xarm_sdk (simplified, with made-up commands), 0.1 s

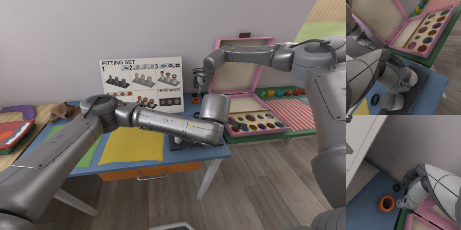R 807 -263 838, 0 0 -100, 100 0 0, 49, tips 13 18 134, 26 84 135, 7 84 135, -11 43 71. L 483 -237 819, 0 0 -100, -86 50 0, 41, tips 14 -21 134, 26 -79 136, 7 -76 135, -11 -47 60. Base. Head -8 42. Camera 139 -14 1249, 73 -10 -67, -14 -99 0
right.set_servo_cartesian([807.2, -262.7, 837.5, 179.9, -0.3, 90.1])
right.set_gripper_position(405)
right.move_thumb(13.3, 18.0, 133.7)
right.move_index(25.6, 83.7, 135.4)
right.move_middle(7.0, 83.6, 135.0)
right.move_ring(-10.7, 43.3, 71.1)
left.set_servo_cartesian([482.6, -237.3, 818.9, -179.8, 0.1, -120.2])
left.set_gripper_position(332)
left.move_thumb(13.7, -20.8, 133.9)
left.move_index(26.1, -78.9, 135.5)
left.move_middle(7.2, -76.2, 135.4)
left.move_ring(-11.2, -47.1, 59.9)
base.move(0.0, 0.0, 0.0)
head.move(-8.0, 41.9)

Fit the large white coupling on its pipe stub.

right.set_servo_cartesian([807.2, -262.6, 837.6, 179.9, -0.2, 90.1])
right.set_gripper_position(406)
right.move_thumb(13.1, 18.1, 133.7)
right.move_index(25.6, 84.5, 135.4)
right.move_middle(7.0, 84.3, 134.9)
right.move_ring(-10.7, 43.0, 71.3)
left.set_servo_cartesian([482.7, -237.0, 811.9, -179.7, 0.0, -120.2])
left.set_gripper_position(209)
left.move_thumb(11.7, -48.8, 126.9)
left.move_index(23.8, -63.0, 131.6)
left.move_middle(7.0, -66.1, 132.4)
head.move(-7.8, 41.8)
